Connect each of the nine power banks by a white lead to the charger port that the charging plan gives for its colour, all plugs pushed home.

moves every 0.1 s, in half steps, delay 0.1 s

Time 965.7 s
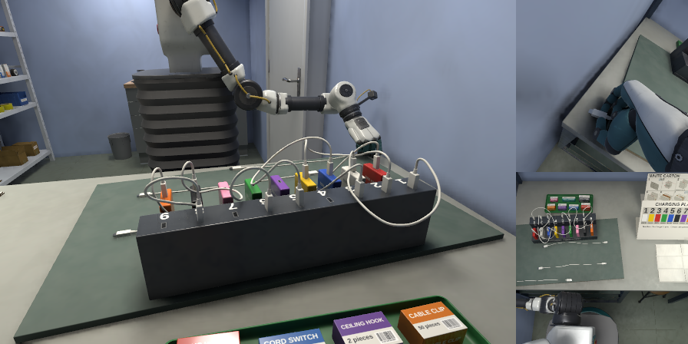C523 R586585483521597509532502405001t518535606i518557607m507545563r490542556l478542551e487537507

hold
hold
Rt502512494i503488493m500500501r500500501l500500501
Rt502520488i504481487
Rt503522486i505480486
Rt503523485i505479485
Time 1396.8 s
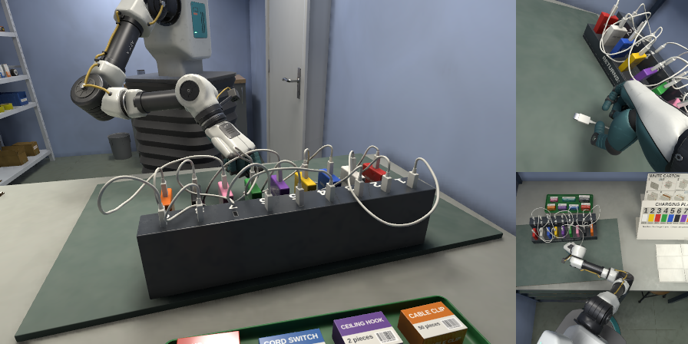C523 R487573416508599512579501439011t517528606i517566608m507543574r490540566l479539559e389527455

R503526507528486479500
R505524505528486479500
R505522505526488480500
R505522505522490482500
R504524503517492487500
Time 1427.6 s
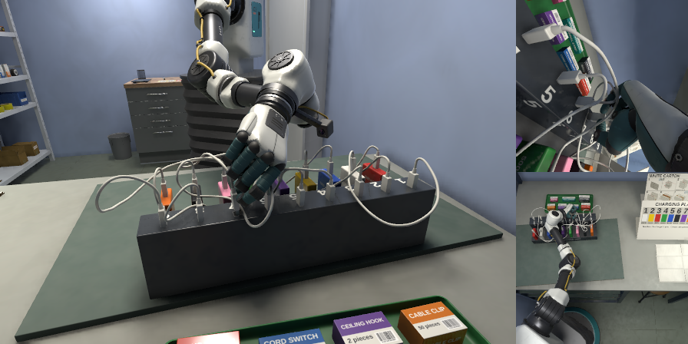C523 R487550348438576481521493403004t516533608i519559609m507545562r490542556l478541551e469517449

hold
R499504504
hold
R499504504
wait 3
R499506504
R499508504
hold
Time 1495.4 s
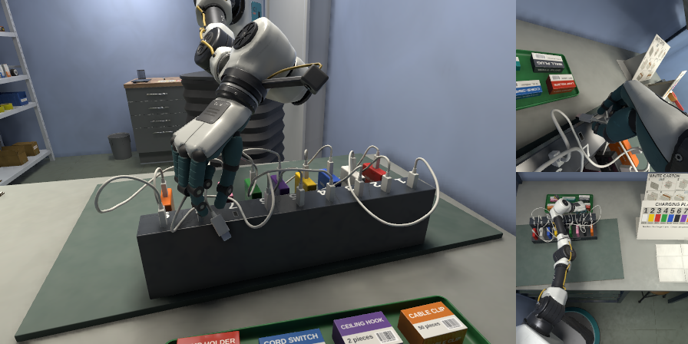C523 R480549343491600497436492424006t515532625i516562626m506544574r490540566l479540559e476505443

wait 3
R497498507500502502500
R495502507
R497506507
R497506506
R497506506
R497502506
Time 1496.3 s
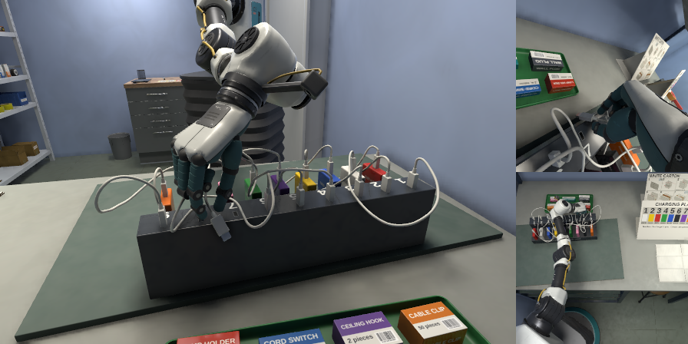C523 R480551344490599497435491424006t515532625i516562626m506544574r490540566l479540559e476505443

R497500506
hold
hold
hold
hold
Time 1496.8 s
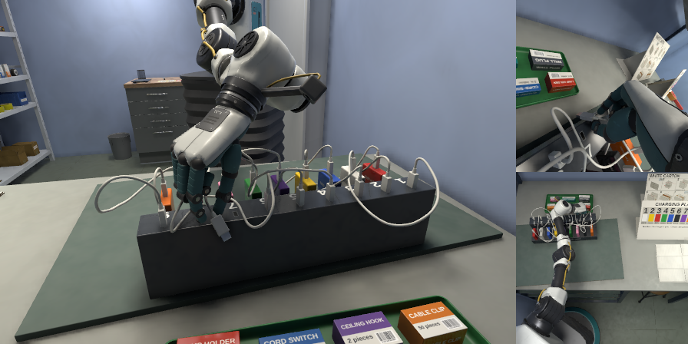C523 R479552344490599497435491424006t515532625i516562626m506544574r490540566l479540559e477505443

hold
R499498506
hold
hold
hold
R501496504
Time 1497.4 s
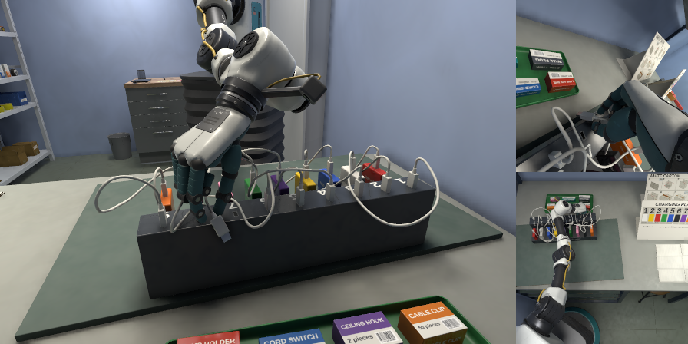C523 R479552344490599497435491424006t515532625i516562626m506544574r490540566l479540559e477505443

R501498504
R501498504
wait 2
Rr500501500
hold
Rt500506500i500494500
Rr500499500
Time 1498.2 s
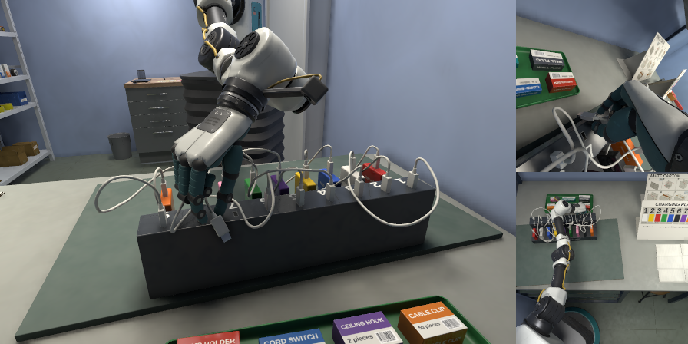C523 R480552343490599497435491424006t515532625i516562626m506544574r490541566l479540559e478505443

Rt500506500i501493500r500499500
Rt500505500i501493500
Rt500505500i501494499
Rt500503499
Rt500508498i501492498m500500499
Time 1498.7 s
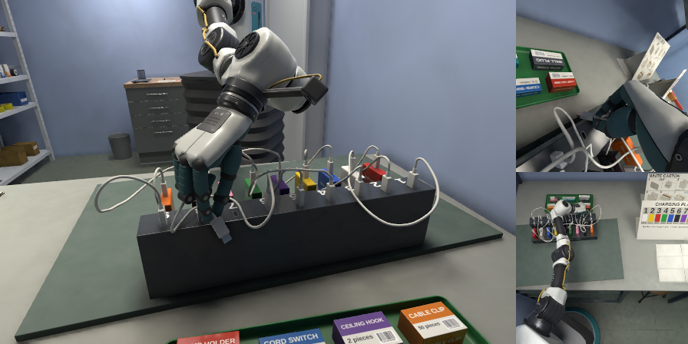C523 R480552343490599497435491424000t515538625i516554626m506544574r490540566l479540559e478505443

Rt501513496i502487496m500500497r500500497l500500498
Rt501516494i503484494
Ri503484494m500500497r500500497l500500497
Rt501516494m500500497r500500497
R499496506500500500500i501484494m500500497l501500498
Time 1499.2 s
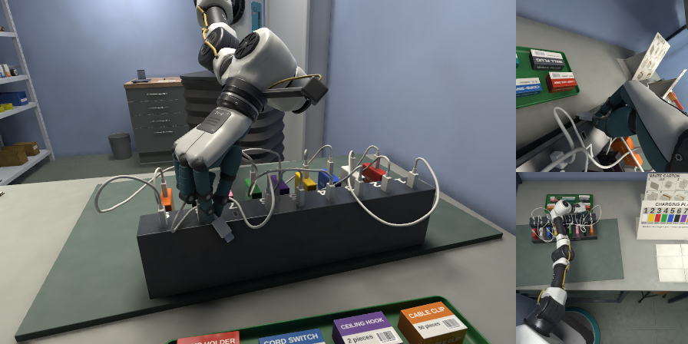C523 R480552343490599497435491424000t516539625i518553626m506544571r490540563l479540557e478505443

Rm500500497r500500497l501501498
hold
Rm500500497r500500497l500500498
hold
Rm500500497r500501497l500500498
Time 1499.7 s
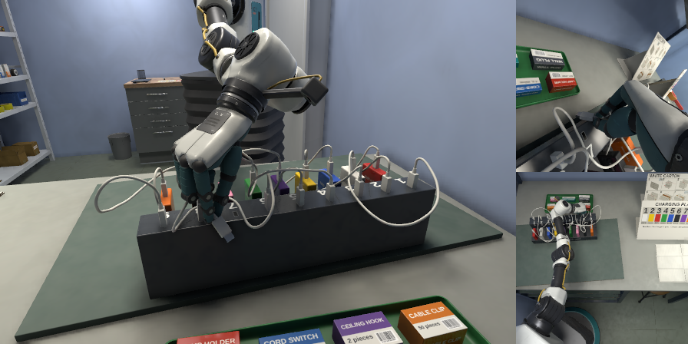C523 R480552343490599497435491424000t515538625i516552626m506544566r490540559l479540553e478504443

hold
Rm500500497l500501498
hold
Rm500501498r499501499l500501499
hold
R499494508
Rr500502499
hold
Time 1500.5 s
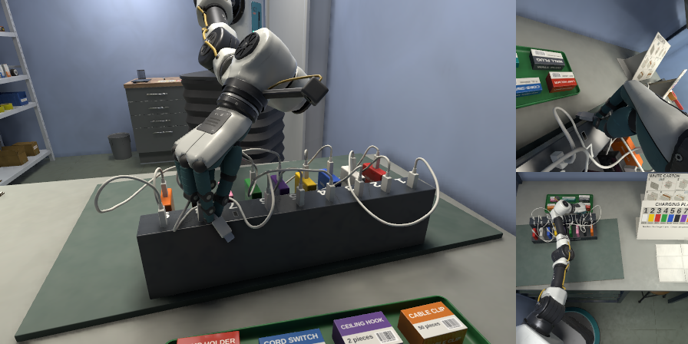C523 R480552344490599497435491424000t515538625i516552626m506545563r490542556l478541551e477505443

R499494506
hold
hold
hold
Rt502519493i503482493
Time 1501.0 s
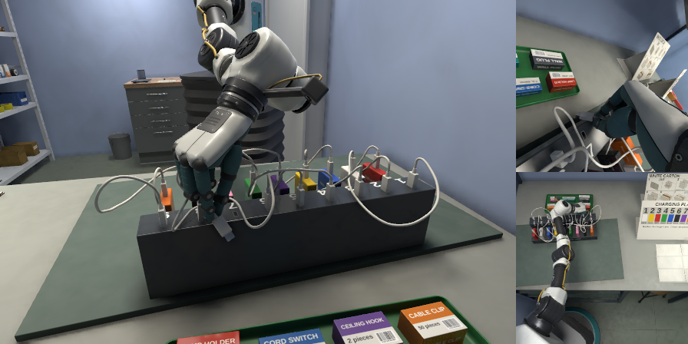C523 R480552344490599497435491424000t515538625i516552626m506545563r490543556l478542551e477505443

Rt503528488i505473487m500500501r500500501
Rt503531486i505470485
R499494506
R499488506t503531486m500500499r500500499
R499482506i505471485
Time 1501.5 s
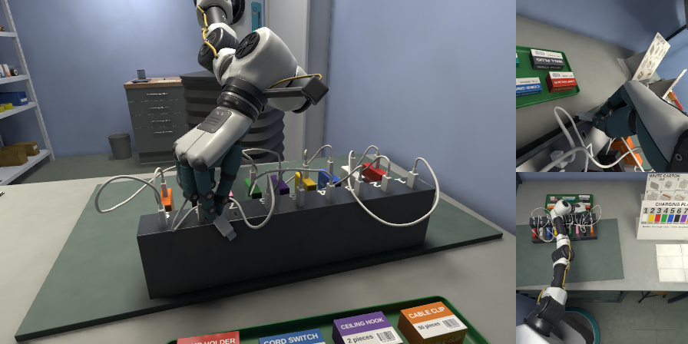C523 R480552344490599497435491424000t515539625i517552626m506545564r490543556l478542551e477505443

R497478506
R497476506
R499472506
R503470507
R502472509
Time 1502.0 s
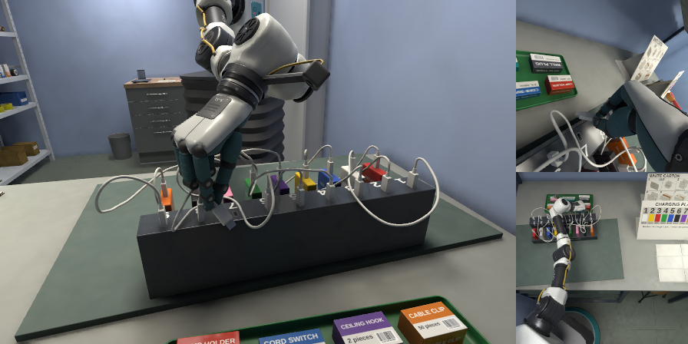C523 R480546344490599497435491424000t515539625i517552626m506545563r490543556l478541551e476504442

R503476507
R501486506
hold
hold
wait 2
R501492506499494504500
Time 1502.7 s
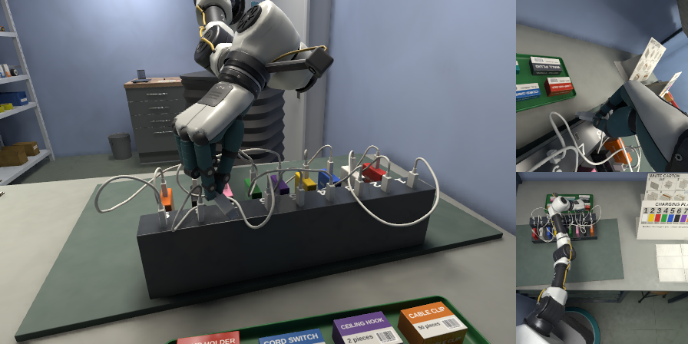C523 R481544344490599497435491424000t515539625i517552626m506545563r490543556l478541551e476504442

R503490507500488508500
R503488507500484512500
R503486507499480514500
R504486509499476516500
R504484509499474518500
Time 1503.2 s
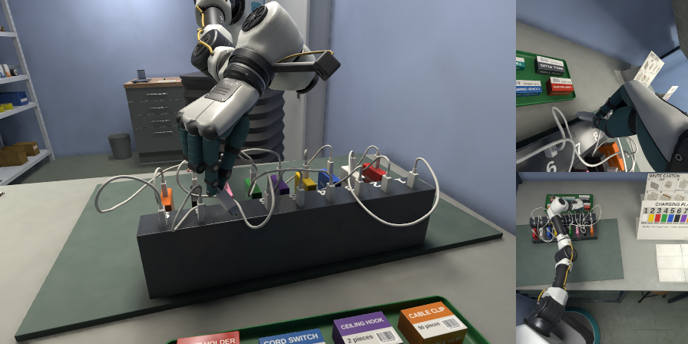C523 R482542344480598495448485416000t515539625i517552626m506545563r490543556l478541551e472507443

R504484509499472518500
R505484507499472518500
R505486507499472518500
R507488507499474518500
R506490509499474518500
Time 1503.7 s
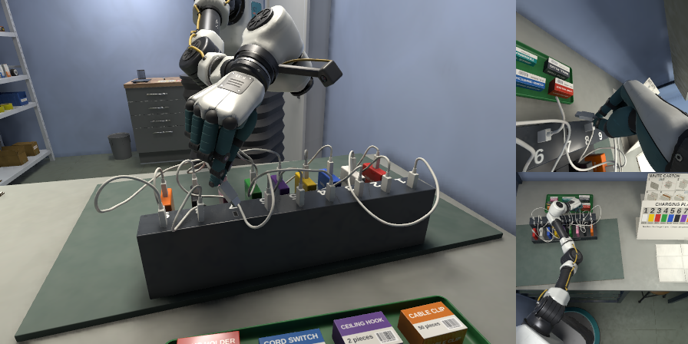C523 R483539345466593488473478406000t515539625i517552626m506545563r490543556l478541551e465510445

R504490509499472518500
R504490509499472518500
R505490507499474518500
R505494507499474518500
R505494507499472518500
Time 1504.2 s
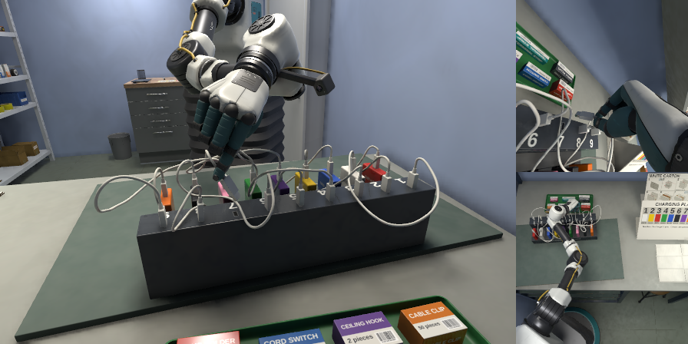C523 R484538346456587477500475403000t515539625i517552626m506545563r490543556l478541551e457511446

R504496509499472518500
R504496509499474518500
R504496509499474518500
R504498509499472518500
R505498507499472518500
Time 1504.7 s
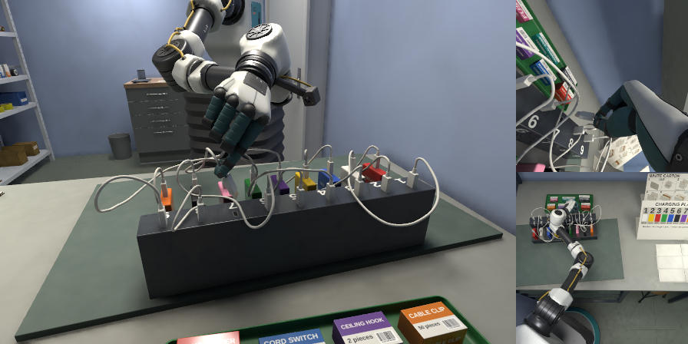C523 R485537347449579465527476407000t515539625i517552626m506545563r490543556l478541551e448509446

R505500507499474518500
R505500507498474520500
R504502509500472520500
R502502509501472518500
R504502509499474518500
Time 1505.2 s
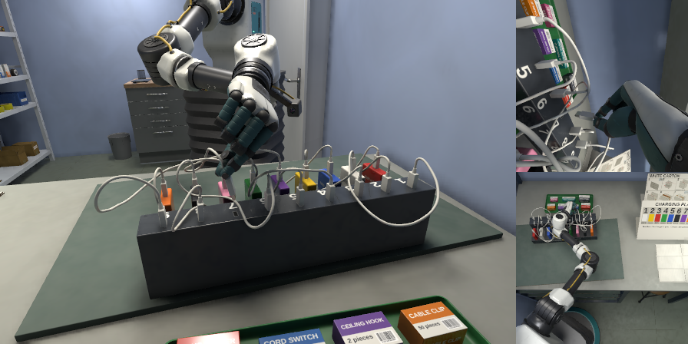C523 R486538348446569452552482416000t515539625i517552626m506545563r490543556l478541551e439504446

R504502509499476516500
R505502507499480514500
R503500505500484510500
R501500504501488506500
R501498504499494504500
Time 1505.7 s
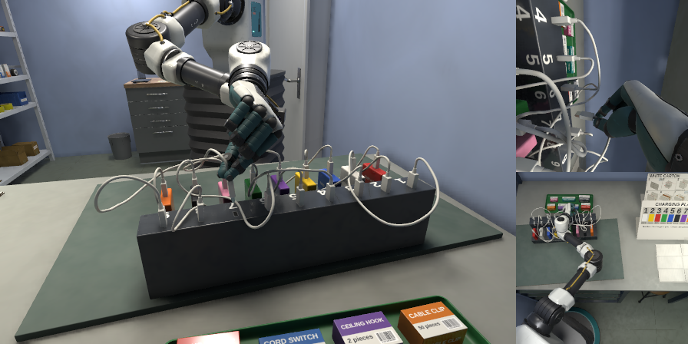C523 R487539348448563443567489426000t515539625i517552626m506545563r490543556l478541551e435498445

R499496504500498502500
hold
hold
hold
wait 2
R500496500
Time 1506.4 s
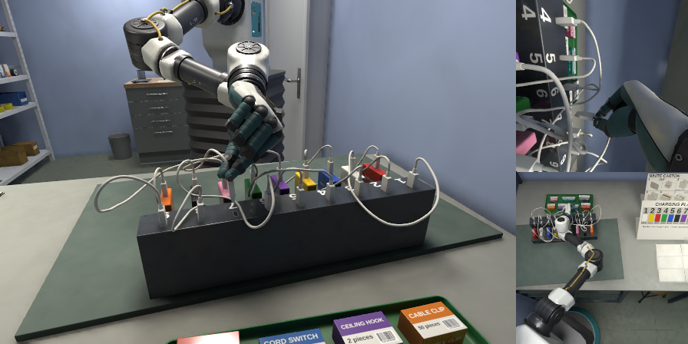C523 R487539348448563442567489427000t515539625i517552626m506545563r490543556l478541551e434497445

hold
hold
R500496502
hold
hold
R501500504498498502500
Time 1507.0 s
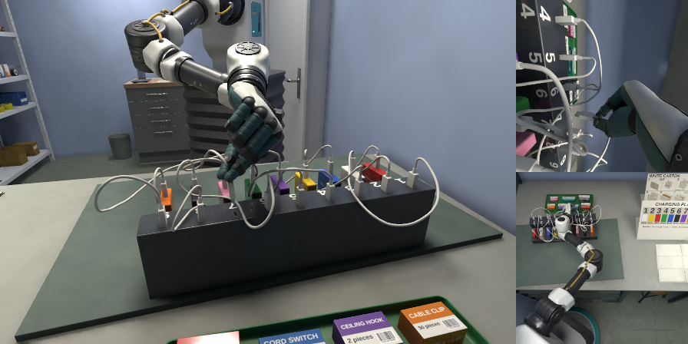C523 R486539348448563442567489427000t515539625i517551626m506545563r490543556l478541551e435498445

R505504507495496505500
R505508507495494507500
R505510507495492505500
R503508507495494505500
R503508507495494503500
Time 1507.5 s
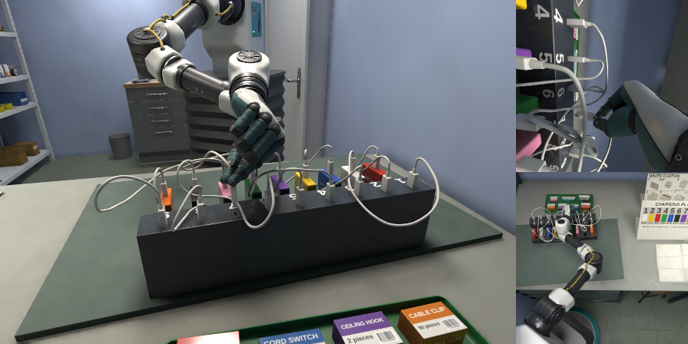C523 R488542349448558438571489431000t515539625i517551626m506545563r490543556l478541551e435502447

hold
R500498502500498502500
hold
hold
hold
R502498502
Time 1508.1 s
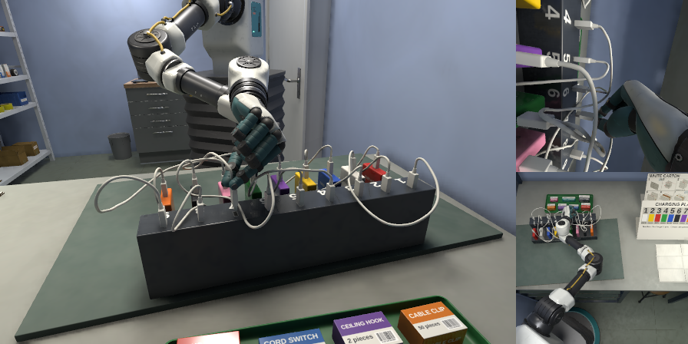C523 R488543349448557436573490432000t515539625i517551626m506545563r490543556l478541551e435503448

R502500502
R501502504
R501502504
R501502504
R500502502
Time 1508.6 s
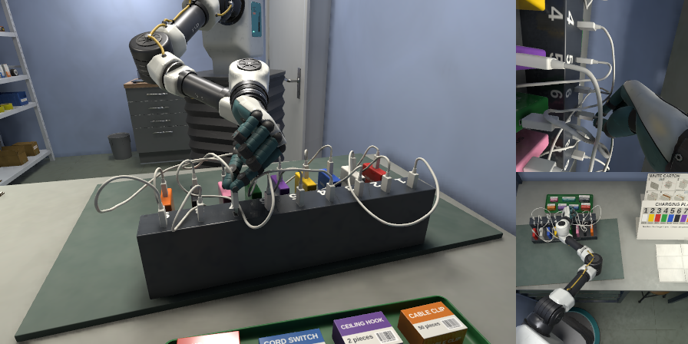C523 R488544349448557436573490432000t515539625i517551626m506545563r490543556l478541551e435505448

R500500502
R502500502
R502502502
hold
R500496502
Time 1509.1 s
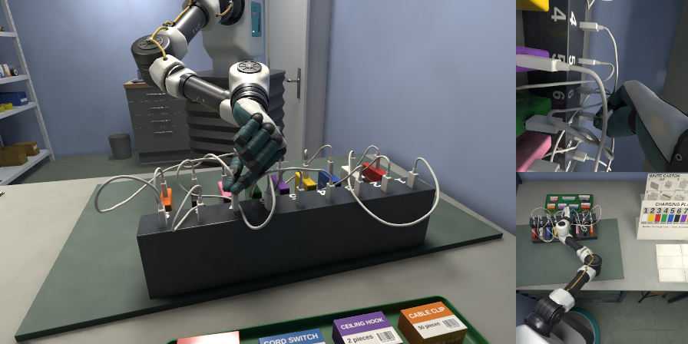C523 R488545349448557436573490432000t515539625i517552626m506545563r490543556l478541551e436507449

hold
hold
hold
hold
hold
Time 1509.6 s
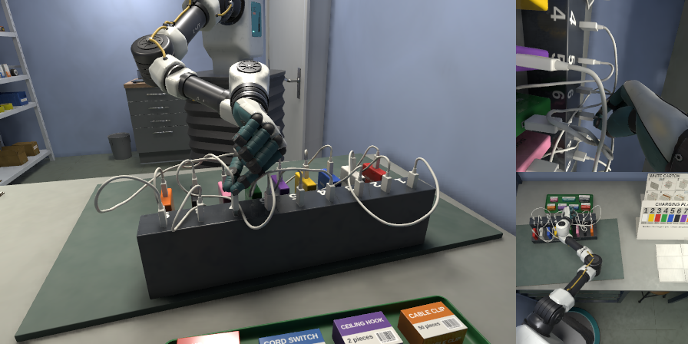C523 R488545349448557436573490432000t515539625i517552626m506545563r490543556l478541551e436506449

R499494504
hold
R500494500
R500494498
hold
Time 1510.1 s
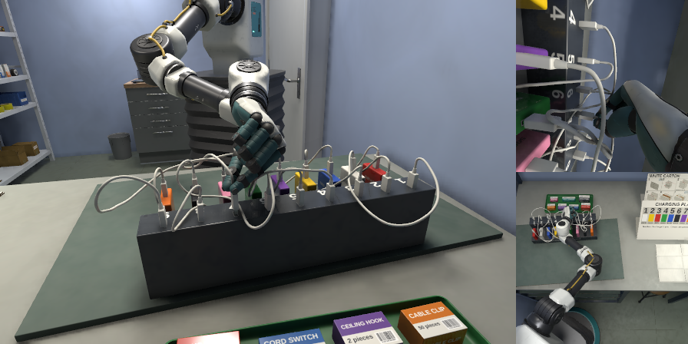C523 R488544348448557436573490432000t515539625i517551626m506545563r490543556l478541551e436506448

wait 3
R500498502
R499500504
R499502504
R501502504
R502502502
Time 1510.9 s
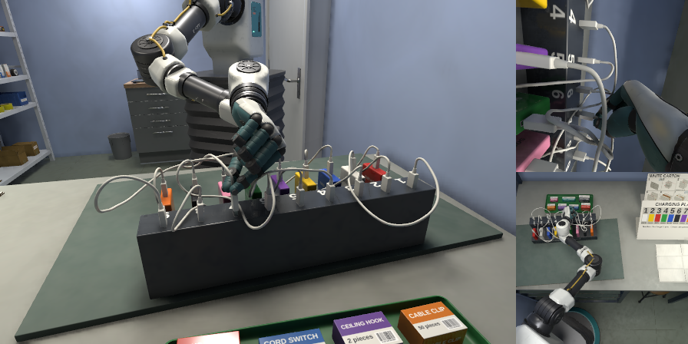C523 R488545348448557436573490432000t515539625i517552626m506545563r490543556l478541551e436507449

R500504502
R500496502
hold
hold
hold
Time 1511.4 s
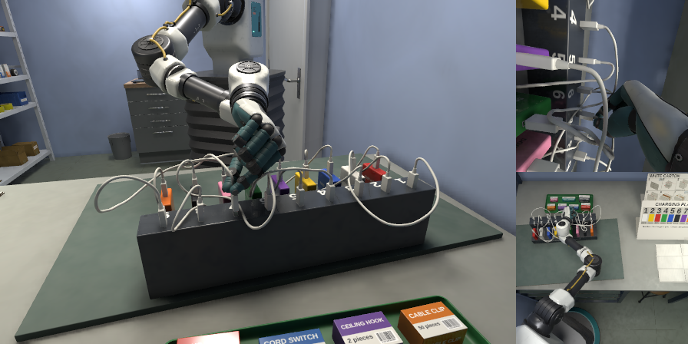C523 R488545348448557436573490432000t515539625i517552626m506545563r490543556l478541551e436507449

hold
hold
R500498502
R500500502
R500502502
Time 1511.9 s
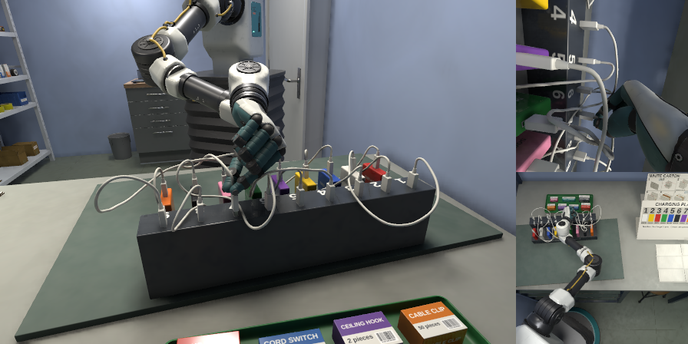C523 R488545348448557436573490432000t515539625i517552626m506545563r490543556l478541551e436507449

R500504502
hold
hold
R502504502
hold
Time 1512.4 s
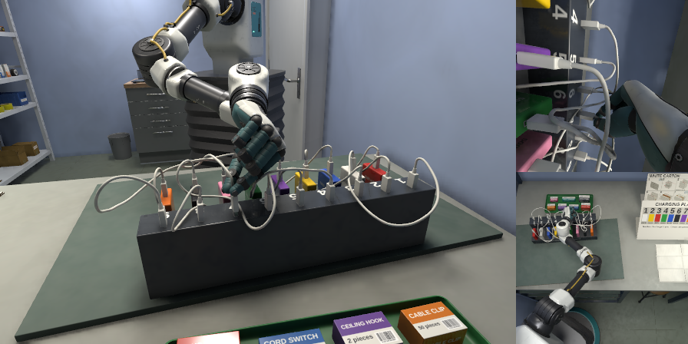C523 R488545348448557436573490432000t515539625i517552626m506545563r490543556l478541551e437508449

hold
hold
R500504502
R500508502
R500510502
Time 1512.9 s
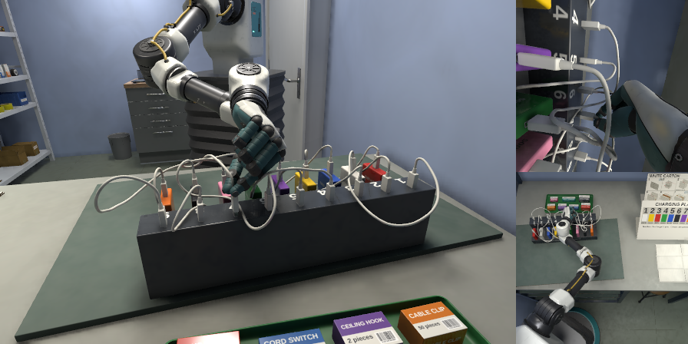C523 R488545348448556436573489432000t515539625i517552626m506545563r490543556l478541551e437508449

R500512502
R500512502
R500514502
hold
R500514502
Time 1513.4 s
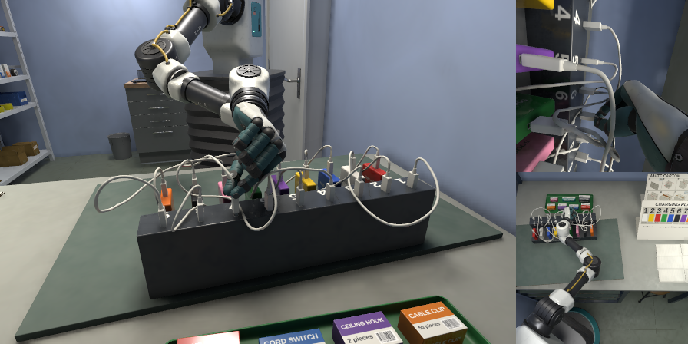C523 R488546348448556435573489432000t514540625i516552626m506545563r490543556l478541551e438509450

hold
hold
hold
R498516502
R497522504
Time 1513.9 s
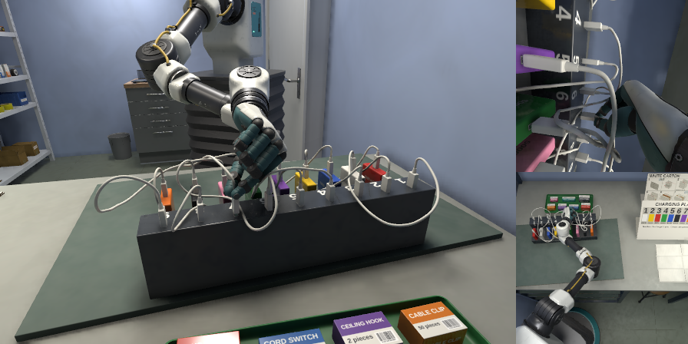C523 R488546348448556435573489432000t514540624i516553626m506545563r490543556l478541551e438510450

R497526504
R495526503
R495526503
R498524502
R498526502
